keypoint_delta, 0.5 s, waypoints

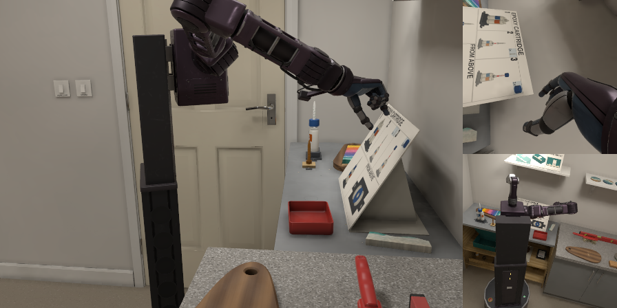R 320 177 944, 52 84 -15, 72 -33 61, 34, tips 13 7 105, 13 72 106, 6 36 62, -9 34 55, -18 33 50. Base. Camera 1330, -1 26 97, 100 3 0

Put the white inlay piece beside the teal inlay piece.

R528510460453523579482514531t500500500i500500500m500500500l501500499 B500500500
